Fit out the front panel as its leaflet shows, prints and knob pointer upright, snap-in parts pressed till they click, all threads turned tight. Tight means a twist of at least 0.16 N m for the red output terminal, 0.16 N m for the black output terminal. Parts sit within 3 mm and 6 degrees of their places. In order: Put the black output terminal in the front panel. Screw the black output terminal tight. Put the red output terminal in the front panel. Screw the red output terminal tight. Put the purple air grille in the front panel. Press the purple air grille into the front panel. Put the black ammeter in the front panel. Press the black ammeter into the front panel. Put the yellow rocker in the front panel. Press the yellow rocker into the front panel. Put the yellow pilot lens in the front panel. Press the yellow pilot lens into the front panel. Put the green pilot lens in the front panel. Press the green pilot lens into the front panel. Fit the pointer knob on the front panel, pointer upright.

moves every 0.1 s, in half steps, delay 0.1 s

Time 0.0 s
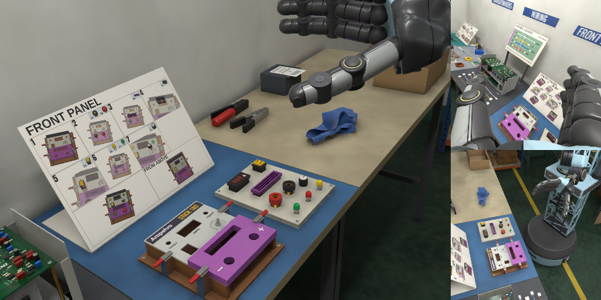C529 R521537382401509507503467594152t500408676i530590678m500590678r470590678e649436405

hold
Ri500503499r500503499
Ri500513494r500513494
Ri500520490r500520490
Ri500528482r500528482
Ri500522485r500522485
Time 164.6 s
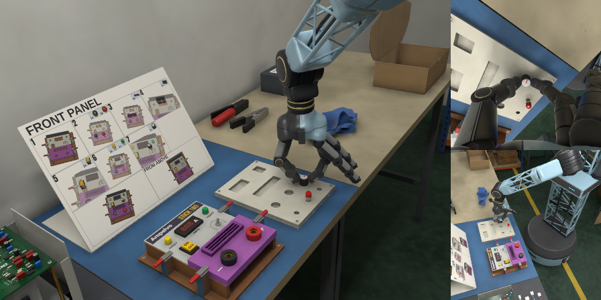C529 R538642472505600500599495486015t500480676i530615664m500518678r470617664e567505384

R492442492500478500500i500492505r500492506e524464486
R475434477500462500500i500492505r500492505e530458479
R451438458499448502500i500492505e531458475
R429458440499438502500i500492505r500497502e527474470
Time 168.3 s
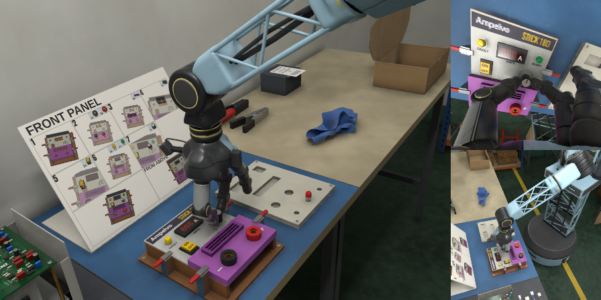C529 R486633428501600504541495591015t500480676i530595676m500519678r470595676e570507372

hold
hold
hold
R500500500t500519492i500502499m500472487r500502499
R500504500500502500500t500526488m500462480
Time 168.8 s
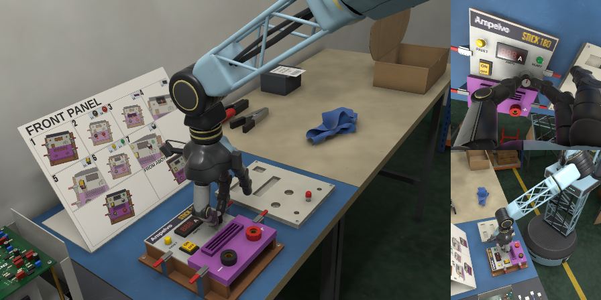C529 R486634428501600504541495591015t500480676i530595676m500519678r470595676e570507372

Rt500526487i500501499m500461479r500501500
R500506500t500526487i500499500r500499500
R500508500r500498501
R500512500
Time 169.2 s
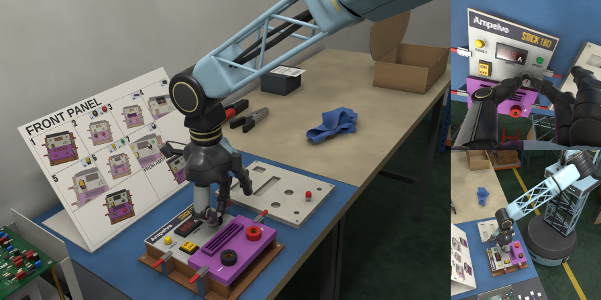C529 R486635428501600504542495591014t500481675i530595676m500518677r470596676e570508372

R499512502
R501516502
R502520501
R502522501e496518493
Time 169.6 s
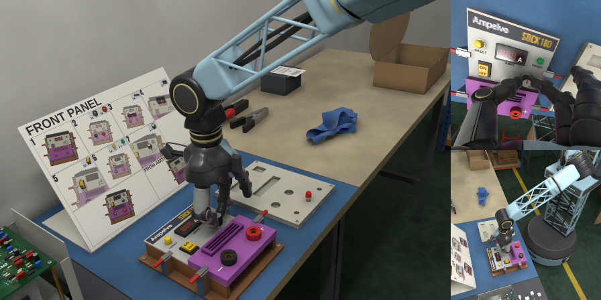C529 R486636428501600504542496591014t500482675i530595676m500519677r470595676e570508372

Re496518493
hold
hold
R499508502t500519492m500469486
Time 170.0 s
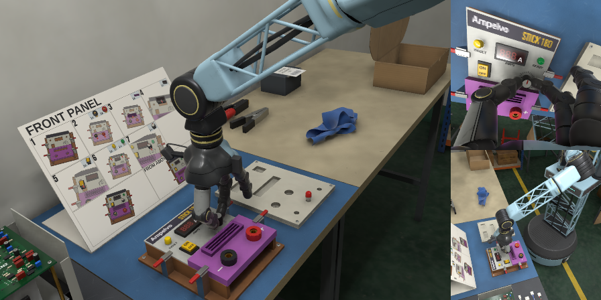C529 R486636428501600505542495591014t500482675i530595676m500519677r470595676e570509371

R499498502t500507498m500489497
R500486500t500499500m500500501
R500474500502500501500m500501500
R502460501504500507500t500500499
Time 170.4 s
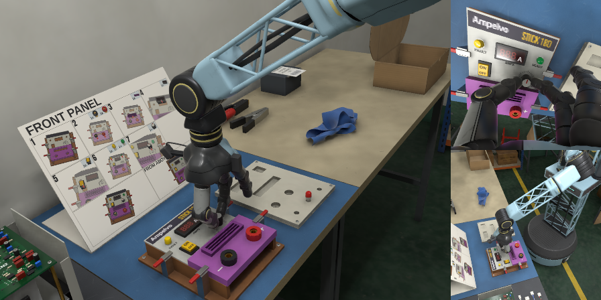C529 R486634428502600505542495591017t500480676i530595676m500520679r470595676e571508371

R502454499507502514500t500499499m500501499
R503452495510502523500t500494500i500513493m500505500r500514493
R502452494515504531500t500490501i500517491m500508500r500517491
R503452490516504533500t500487501i500517490m500511500r500520487
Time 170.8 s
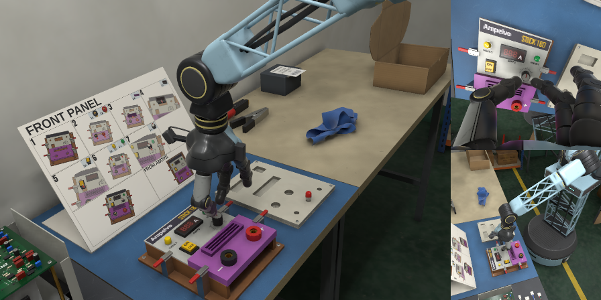C529 R486626428493599509543495590018t500479675i530597675m500521678r470597675e576501367

R501452490518504534500t500487501i500515490m500512500r500515489
R499454489518504536500t500486500i500513490m500512500r500513490
R497454489518504536500t500487500i500510492m500512500
R495452486518504536500t500487500i500507494m500512500r500506495
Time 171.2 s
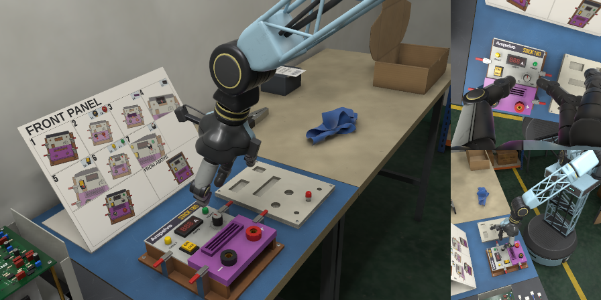C529 R486616426467592521547496588048t500464676i530619661m500535678r470620660e591487358

R491452485518504536500t500487500i500504497m500512500
R491448481517504538500t500487500m500512500
R490446483516504535500t500487500m500512500
R489448480514502533500t500487500m500512500
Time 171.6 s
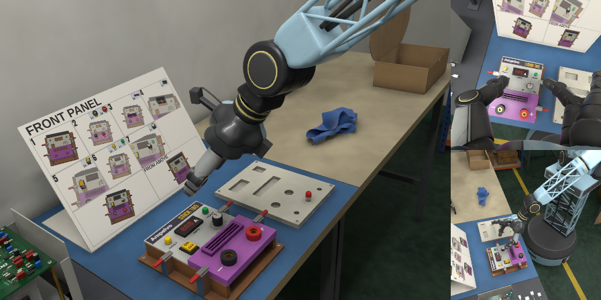C529 R483605423447578532550498587076t500449676i530625657m500549678r470624657e600478357

R486454482511502528500t500487500m500512500e518442558
R487460486509502521500t500487500m500512500e512458549
R492472490505502514500t500487500m500512500e508476525
R496486493502500507500m500509500e505490512
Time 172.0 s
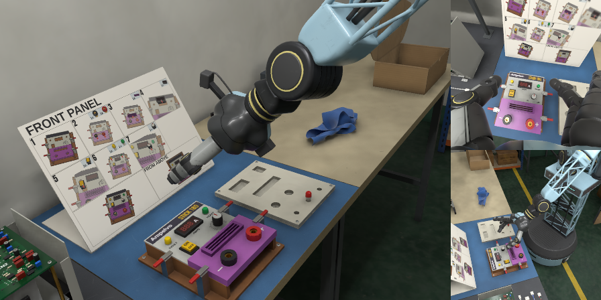C529 R480596420435566538551501586105t500435676i530624657m500563678r470624657e603470365

Rt500494500e500496506
R499498502
hold
hold
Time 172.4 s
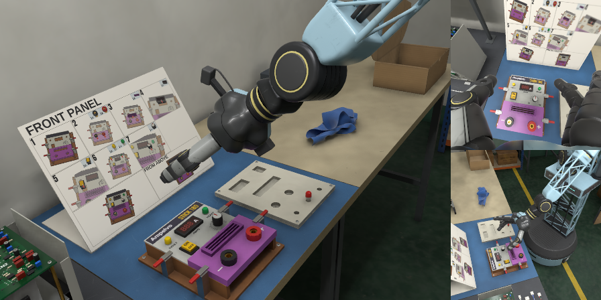C529 R480595420434564538551501586118t500428676i530624657m500570678r470624657e604469365

hold
hold
hold
hold
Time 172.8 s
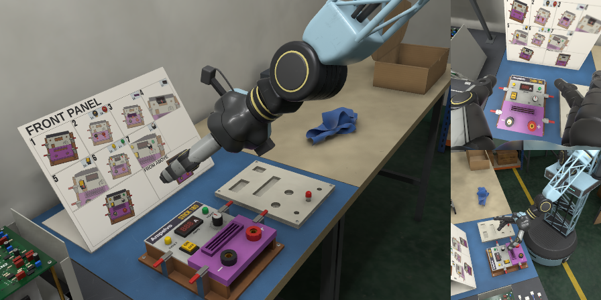C529 R480595420434564538551501586119t500428676i530624657m500570678r470624657e604469365

hold
hold
hold
hold
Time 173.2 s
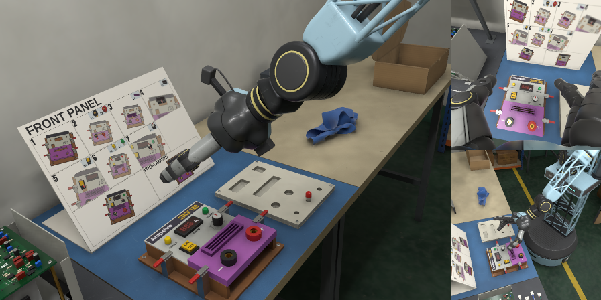C529 R480595420434564538551501586119t500428676i530624657m500570678r470624657e604469365

done
